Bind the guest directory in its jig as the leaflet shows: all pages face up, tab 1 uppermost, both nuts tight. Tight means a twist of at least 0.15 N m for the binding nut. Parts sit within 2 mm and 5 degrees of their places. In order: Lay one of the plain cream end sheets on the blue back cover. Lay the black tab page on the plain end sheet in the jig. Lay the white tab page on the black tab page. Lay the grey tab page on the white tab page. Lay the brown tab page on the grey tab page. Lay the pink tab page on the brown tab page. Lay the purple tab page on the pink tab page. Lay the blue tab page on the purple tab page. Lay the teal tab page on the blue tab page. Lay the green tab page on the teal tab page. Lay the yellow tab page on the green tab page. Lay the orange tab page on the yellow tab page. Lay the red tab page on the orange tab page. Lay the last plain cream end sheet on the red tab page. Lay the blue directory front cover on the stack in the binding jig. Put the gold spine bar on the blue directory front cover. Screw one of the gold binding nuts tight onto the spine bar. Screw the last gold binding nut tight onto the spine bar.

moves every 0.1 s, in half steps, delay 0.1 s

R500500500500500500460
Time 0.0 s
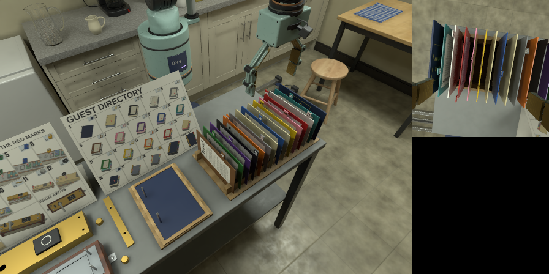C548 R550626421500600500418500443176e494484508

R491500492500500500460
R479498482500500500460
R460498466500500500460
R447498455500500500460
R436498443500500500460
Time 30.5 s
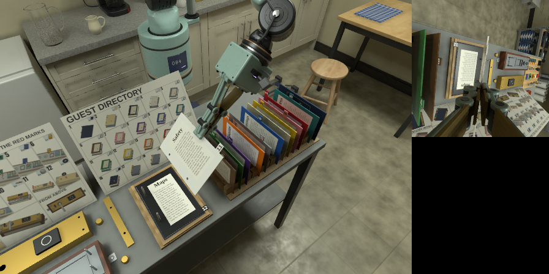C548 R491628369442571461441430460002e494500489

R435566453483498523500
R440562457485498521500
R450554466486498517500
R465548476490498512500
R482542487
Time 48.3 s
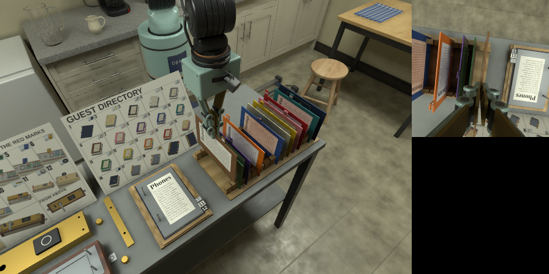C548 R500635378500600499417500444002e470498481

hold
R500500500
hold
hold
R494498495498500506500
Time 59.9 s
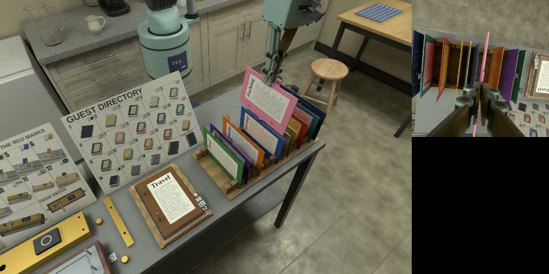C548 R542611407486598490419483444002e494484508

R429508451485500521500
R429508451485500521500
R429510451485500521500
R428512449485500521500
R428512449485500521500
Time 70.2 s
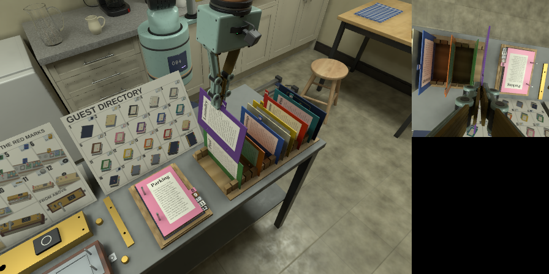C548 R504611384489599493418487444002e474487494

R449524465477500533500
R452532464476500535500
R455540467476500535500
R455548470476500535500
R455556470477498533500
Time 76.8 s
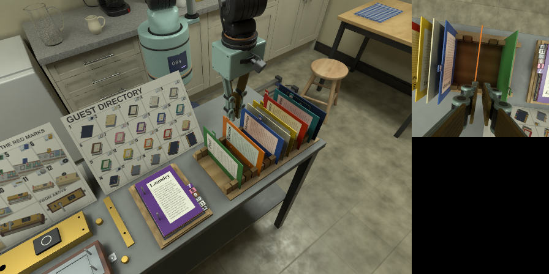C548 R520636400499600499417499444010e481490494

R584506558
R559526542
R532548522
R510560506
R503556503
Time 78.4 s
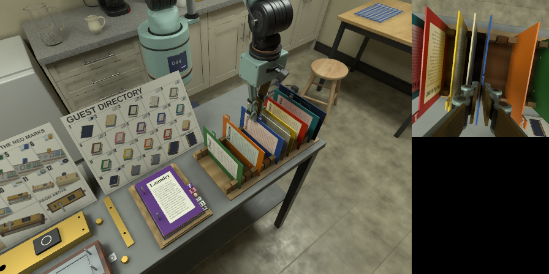C548 R538652413500600500417500444010e493495494

hold
hold
hold
R500488500
R500470500
R500444500
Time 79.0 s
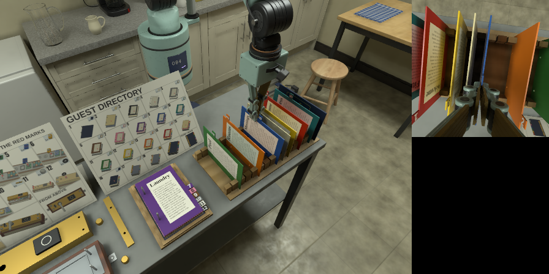C548 R538652413500600500417500444002e493494495

R500422500
R500406500
R501398498
R501398498
R501400498
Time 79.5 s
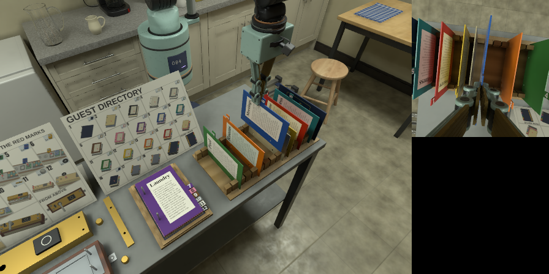C548 R538631413500600499417500444002e489486503

R500414500
R500432500
R500458500
R500482500
hold
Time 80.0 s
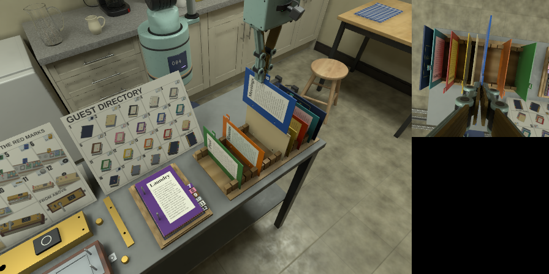C548 R538610413500600500417500444002e485480509

hold
hold
R486500491497500503500
R473500480494500508500
R456502468491500514500
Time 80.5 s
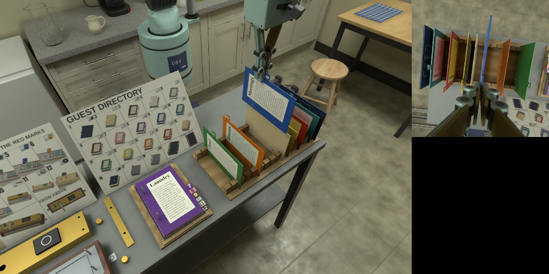C548 R537610413499600499417499444002e485480509

R444504461487500518500
R437506457485500521500
R432506456483500523500
R432508453482500524500
R431512452482500524500
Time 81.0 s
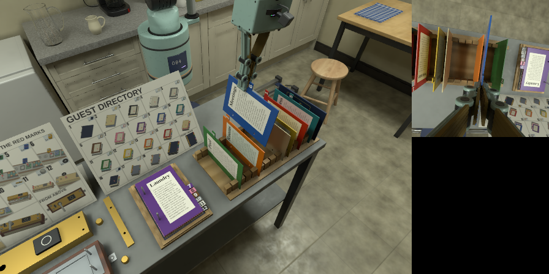C548 R523611402485598490419482445002e484481507

R431512452484500525500
R429514453484500525500
R432518453482500524500
R431522452481500526500
R431528452481500526500
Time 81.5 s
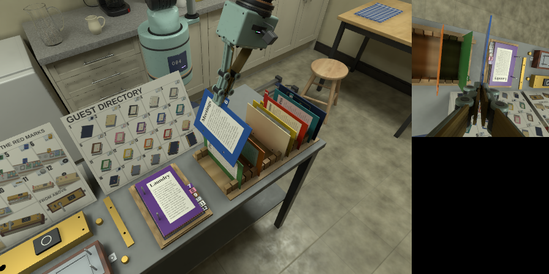C548 R506614391467592479424461448002e485484503

R432540453481498529500
R435550456481498529500
R438558455480500527500
R437566457480500527500
R437570457480498527500
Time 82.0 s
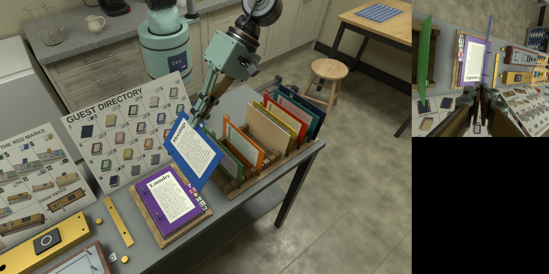C548 R486626377447577465436436457002e488493494

R438570458480498527500
R441566458481498526500
R452558467485498521500
R467550477489498517500
R483544489
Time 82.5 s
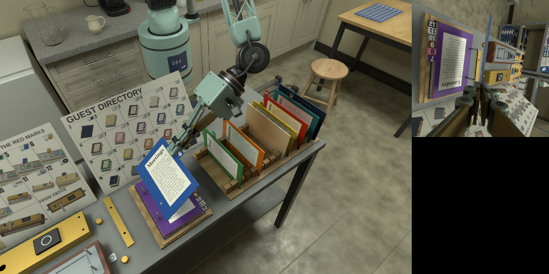C548 R471642367433559455451419467002e492510479

R494540498
R499528502
R502516501
R500512500500500500500
R500512500
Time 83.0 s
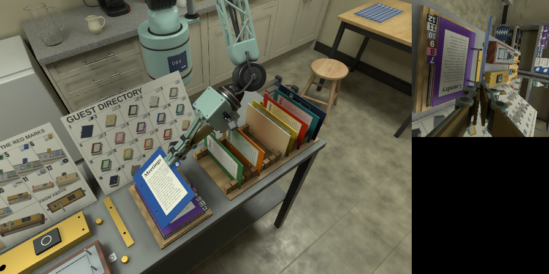C548 R468652365430553452456415470002e494517474

R500510500
R500506500500500500524
R500502500
hold
hold
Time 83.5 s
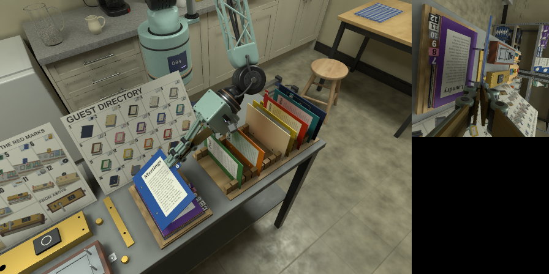C548 R468654364430553452457415470002e495519473

hold
hold
R500500500501500498500
R500508500504500493500
R500514500506500490500
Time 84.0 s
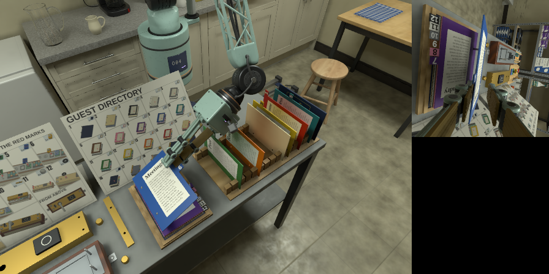C548 R468654364430553452456415470030e495519473

R500518500509500486500
R502518501510500485500
R500518500511500483500
R500520500513500482500
R497522500514500480500
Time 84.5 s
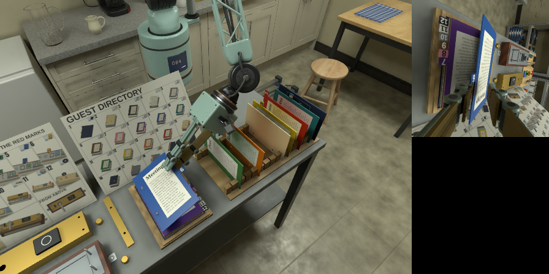C548 R468658365436563456448422465030e490516473

R497522500514500478500
R497522497514500478500
R497522497514498478500
R498524499512498479500
R497522500512500479500
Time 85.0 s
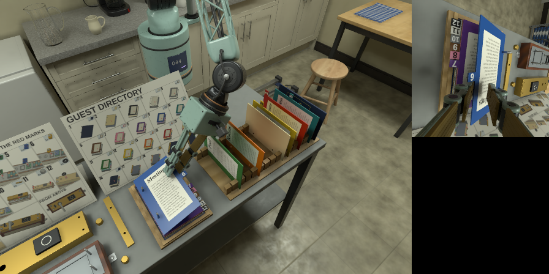C548 R468665364449579466435438456030e482514472

R500522500513500482500
R502522501510500485500
R506522505510500485500
R511516509510500485500
R514508512507500485500
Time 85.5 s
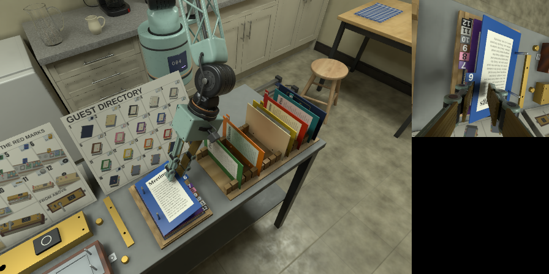C548 R468671365461588474427453450030e476515469

R517504511506500487500
R512502508505500491500
hold
hold
hold
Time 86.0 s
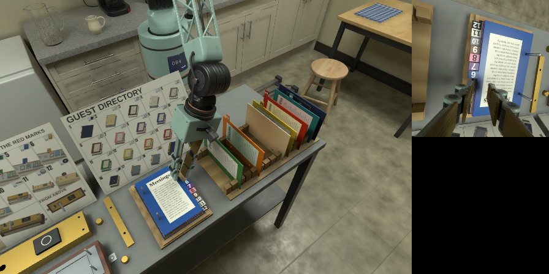C548 R471672367468592478424462448030e474514469

R502480501505500494500
R506456502509500486480
R515430504514500480500
R529420509517500477500
R548416512517500477500
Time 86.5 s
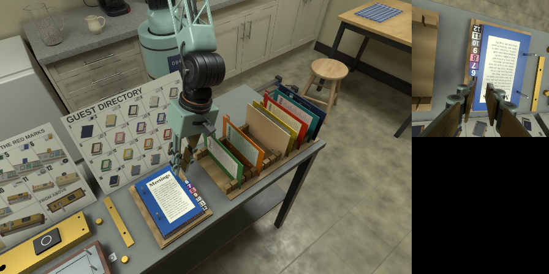C548 R473664368476596484421471446017e470510471

R564416515517500477500
R574422515515500479500
R577424521515500479500
R582438533513500482500
R587458542509500486500
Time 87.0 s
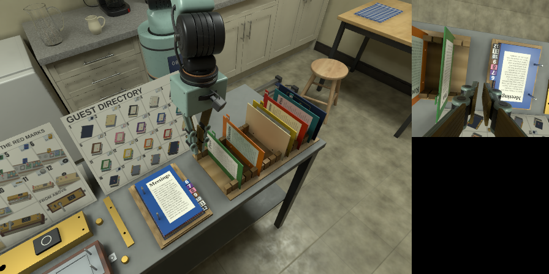C548 R489642372494600495418492444010e468503477

R591480553506500492500
R593492560
R592500562
R590500563
R589498562
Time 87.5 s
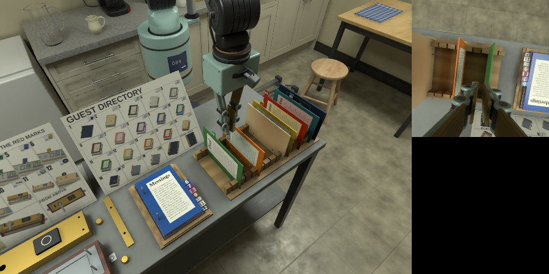C548 R514636385499600499417499444010e478497485

R590500561
R589502562
R589500562
R590500561
R590498561
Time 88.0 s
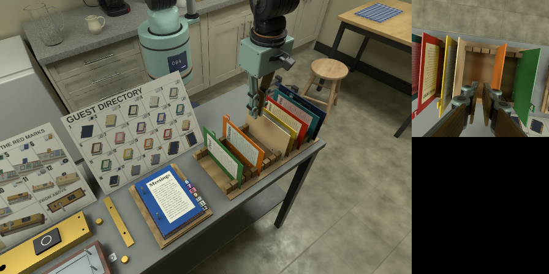C548 R538636402499600499417499444010e491494494

R590500561
R589500562
R590500561
R590500561
R587502561
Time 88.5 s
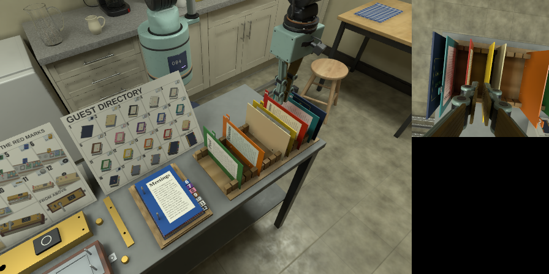C548 R562636419499600499417499444010e503493503

R581508556
R557526538
R527548518
R507558504
R500554500
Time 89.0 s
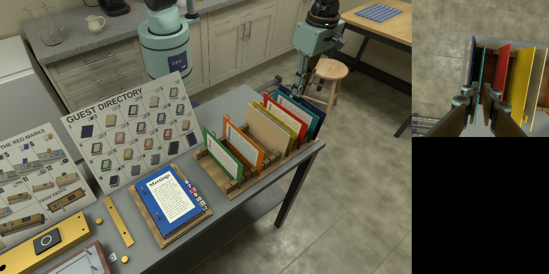C548 R580641431499600499417499444010e514496508

R498546499
R497536500
R499522502
R500508500
hold
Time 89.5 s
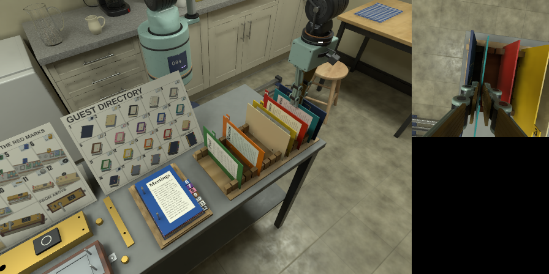C548 R580653431500600500417500444010e517501504

hold
R500500500500500500490
hold
hold
hold
hold
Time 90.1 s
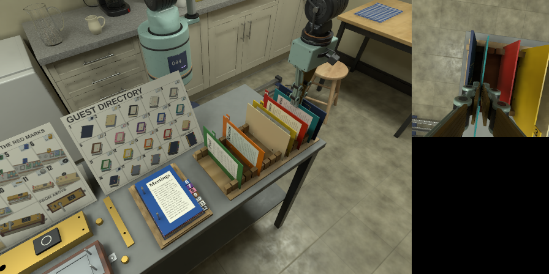C548 R580652431500600500417500444002e516500504

hold
R500496500
R500480500
R500458500
R500432500
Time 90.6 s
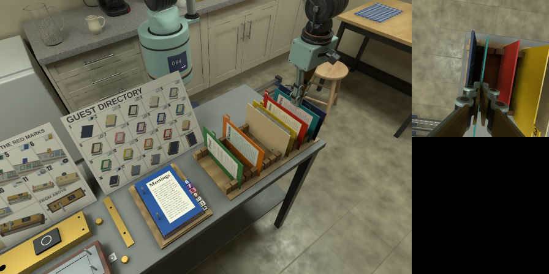C548 R580651431500600500417500444002e516500505

R500414500
R499400502
R500398500
R500398500
R500404500
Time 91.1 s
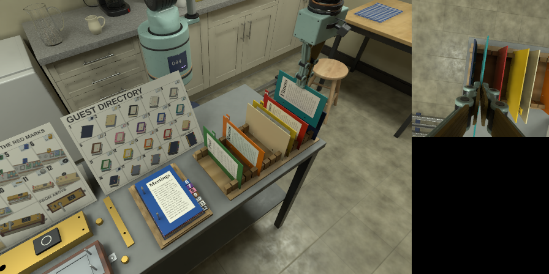C548 R580631431501600499417500444002e510491511

R500422500
R501444498
R500472500
R500492500
hold
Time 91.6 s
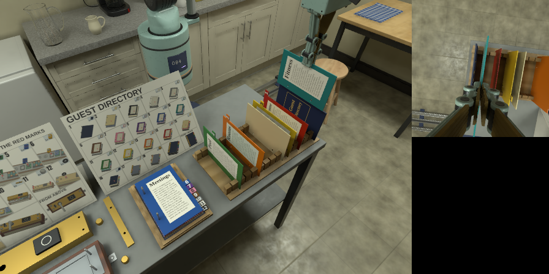C548 R580609431500600500417500444002e507486515

hold
R486500488497500503500
R470500477495500506500
R452502467494500510500
R441502461492500512500
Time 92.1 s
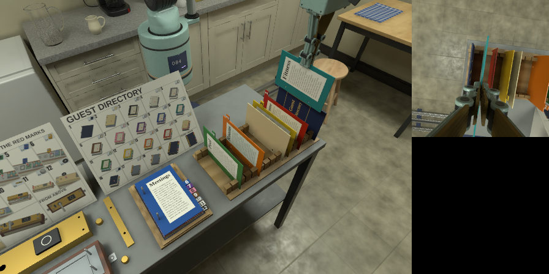C548 R578609429499600499417498444002e506486515

R434504454490500515500
R429504451489500517500
R428504449487500518500
R426504448487500518500
R428504449487500518500
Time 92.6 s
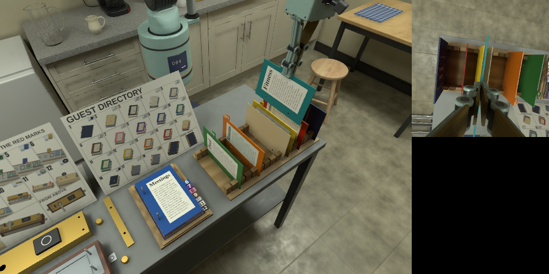C548 R559611416486599491418484445002e503486511

R428506449487500518500
R426508451487500518500
R426508451487498518500
R425508449487498518500
R426508448487500518500
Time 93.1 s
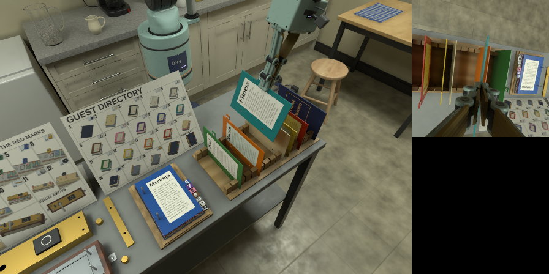C548 R539613403473594482422467447002e499487507

R426508448486500517500
R428510449486500517500
R425512449487500518500
R426514448487500518500
R426516448487500518500
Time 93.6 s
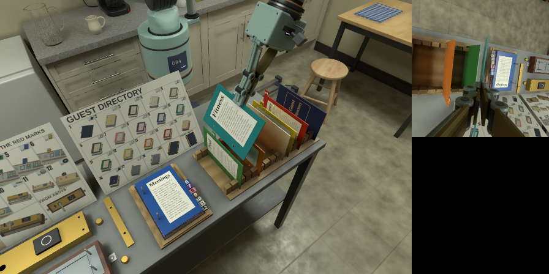C548 R519615389460588473428452451002e496490502

R426518448487498518500
R428528449486498520500
R429536451486500520500
R431546452485500521500
R434554452485498521500
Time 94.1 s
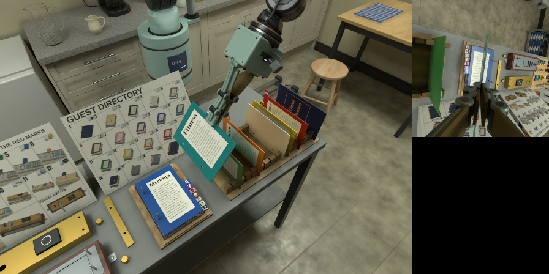C548 R499622375447577465436437456002e494496493

R435562453482498521500
R434564454483498523500
R437562454485498521500
R441558458486498520500
R452552467487498515500
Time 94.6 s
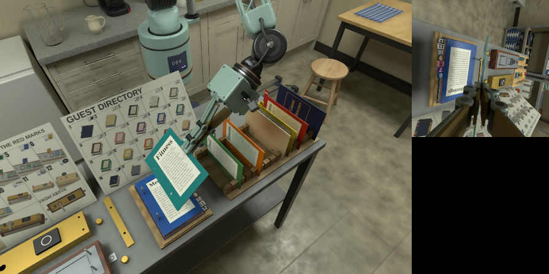C548 R481638363435562456449421465002e495510481

R465546476491498511500
R482540487495498506500
R495538496
R502528501
R502518501
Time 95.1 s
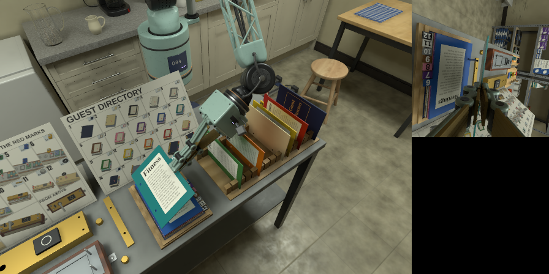C548 R473650357430553452456415470002e496521472

R500510500
R500510500
R500510500
R500506500500500500524
R500502500
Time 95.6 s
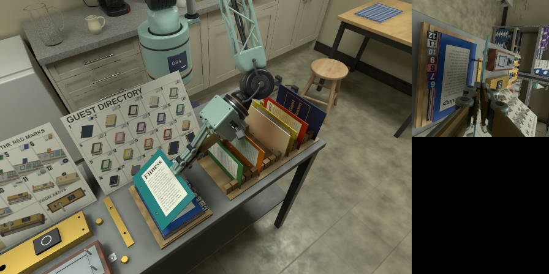C548 R473654357430553452456415470002e497523471

hold
hold
hold
hold
R500502500
R500508500504500495500
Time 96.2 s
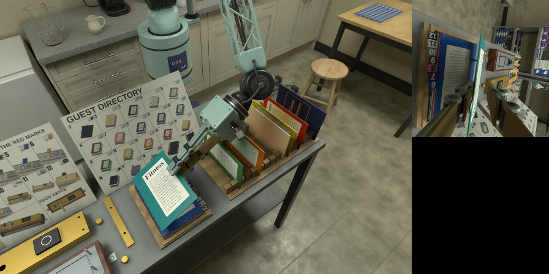C548 R473654357430553452456415470030e497523471

R500514500508500488500
R500516500510500485500
R502518501510500485500
R501520498511500483500
R498518499513500482500
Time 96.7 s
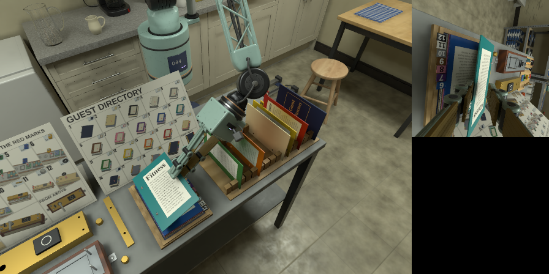C548 R473658357436563456448422464030e494522471

R497518500512500479500
R497520500512500479500
R496520499515500479500
R497522497515500479500
R498522499512500479500
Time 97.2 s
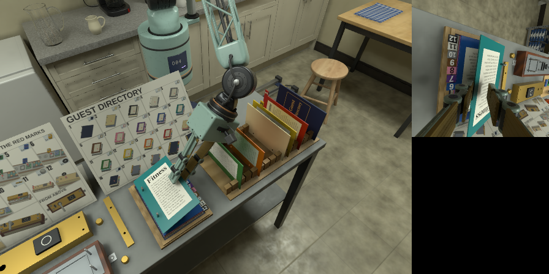C548 R473664357447577465436437456030e487520469

R498522499511498481500
R500522500511498481500
R503522503511500483500
R506522505510500485500
R511518509510500485500
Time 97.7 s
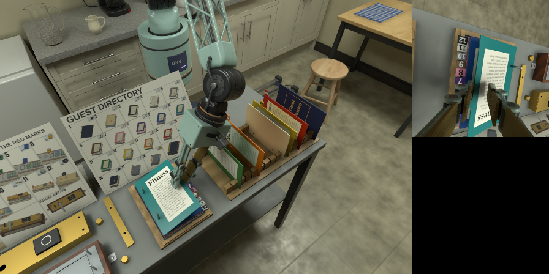C548 R473669357460588473428452450030e479520466

R514508512507500485500
R517504511507500485500
R511502509
hold
hold
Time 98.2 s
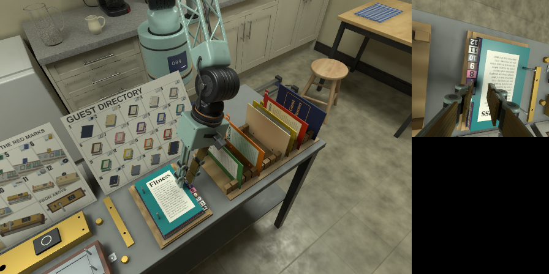C548 R476671359469592478424462448030e476519466

hold
R502480501505500494500
R506460502509500489480
R509438508513500482500
R517426514517500477500
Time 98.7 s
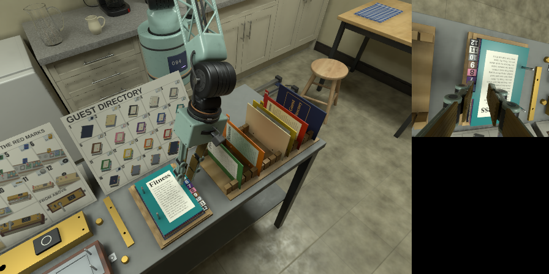C548 R477666360473595482422468447030e474517467

R528418526516500475500
R541416535515500476500
R549418541517500477500
R550422543518500479500
R559440548514500483500
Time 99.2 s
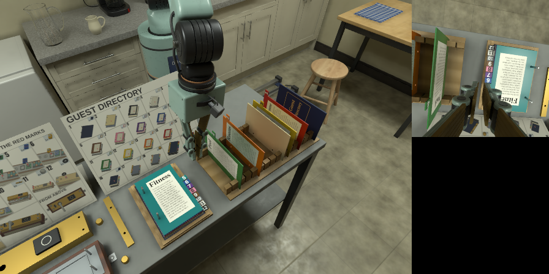C548 R487644368493600494418491444010e468506474

R573460554510500488500
R580482554
R572502551
R545526533
R518548513
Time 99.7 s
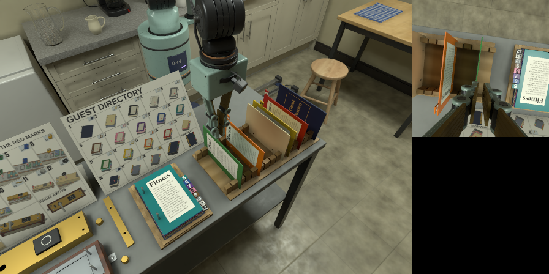C548 R505638382499600499418498443010e473499482

R503556500
R500552500
R500540500
R500532500
R500520500
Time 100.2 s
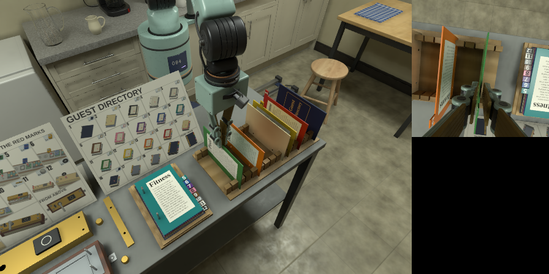C548 R506651382499600500417500444010e475504478

hold
hold
hold
R502500501500500500490
hold
R500500500
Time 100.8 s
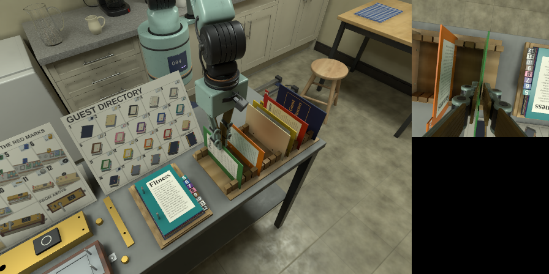C548 R506652382500600500417500444010e475504477

hold
hold
hold
R500496500
R500480500
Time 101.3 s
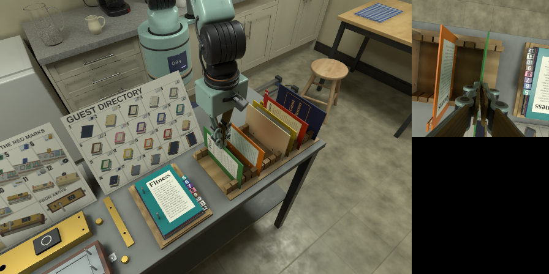C548 R506652382500600500418500443002e475504477

R500458500
R500436500
R500426500
R500430500
R500446500
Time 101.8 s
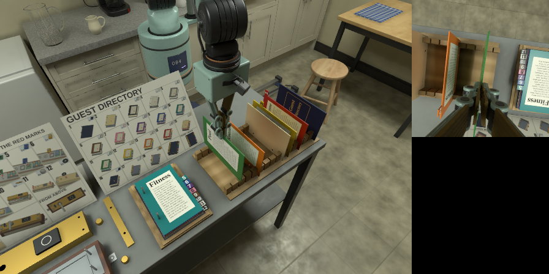C548 R506640382500600499417499444002e474499482

R500472500
R500490500
hold
hold
R491498495496500505500
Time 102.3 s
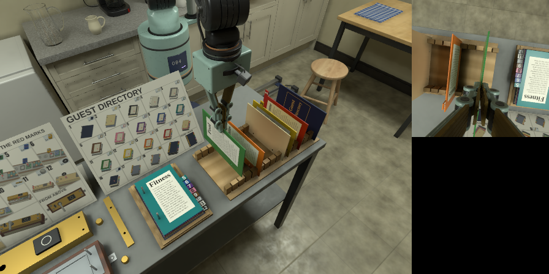C548 R506633382500600500417500443002e473497483

R483496489491500511500
R473494482487500518500
R465496476484500525500
R461498472481500529500
R459500471478500532500
